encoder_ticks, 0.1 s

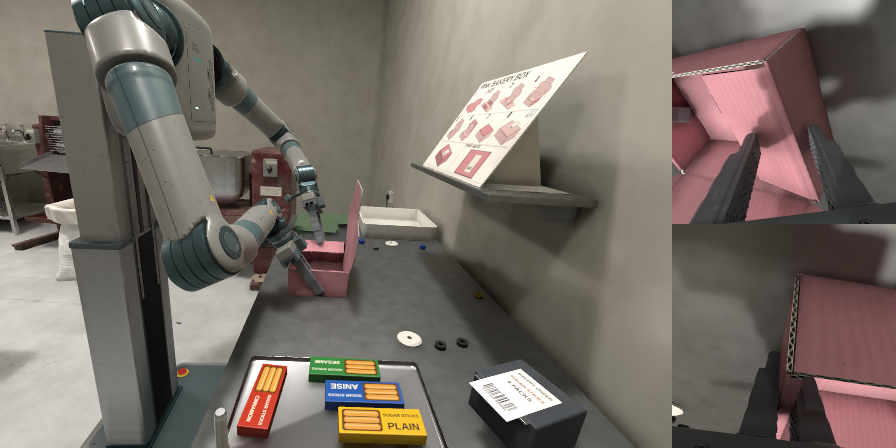R joints 25 26 -84 115 -8 -90 87, 442 -73 26, 59 -4 -81, 5 100 -1, 9. L joints 45 56 -91 119 39 -36 68, 450 161 81, 26 -51 -82, 22 86 -46, 48. Torso joints 880. Base. Camera 418 -889 461, 7 96 -28, 100 -6 6
2334,2345,1091,3358,1952,1020,3040,9,2558,2687,1010,3406,2490,1637,2816,48,880,0,0,2048

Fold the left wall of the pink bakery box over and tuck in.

2335,2344,1092,3357,1953,1019,3040,0,2480,2636,1062,3447,2279,1454,2931,48,880,0,0,2048
